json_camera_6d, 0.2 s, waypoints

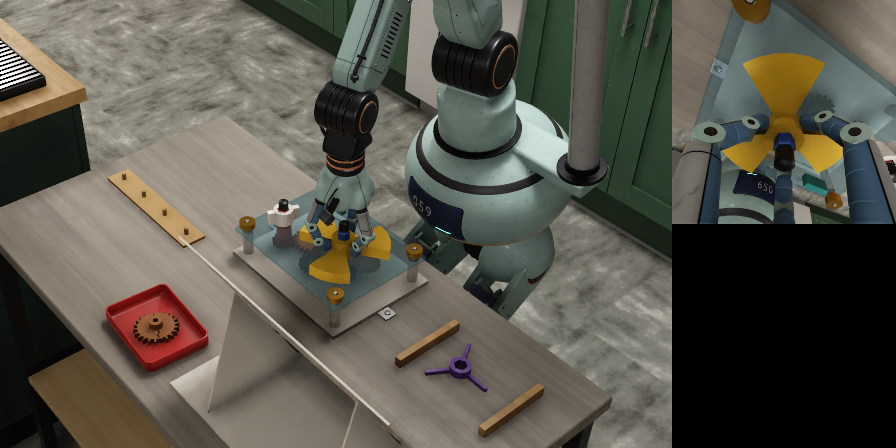R 13 27 1627, -1 78 63, -66 -48 58, 38, tips 0 -27 146, 24 14 146, -23 13 146. Base. Camera 1115, 2 -78 -63
{"arm": {"position": [0.013, 0.027, 1.627], "rotation": [-0.751, 0.408, -0.518, -0.660, -0.479, 0.579], "gripper": 0.038, "thumb": [0.000, -0.027, 0.146], "index": [0.024, 0.014, 0.146], "middle": [-0.023, 0.013, 0.146]}, "base": [0.000, 0.000, 0.000]}

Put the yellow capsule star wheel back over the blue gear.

{"arm": {"position": [0.013, 0.027, 1.627], "rotation": [-0.751, 0.409, -0.518, -0.660, -0.479, 0.579], "gripper": 0.051, "thumb": [0.000, -0.035, 0.146], "index": [0.031, 0.018, 0.146], "middle": [-0.030, 0.017, 0.146]}, "base": [0.000, 0.000, 0.000]}
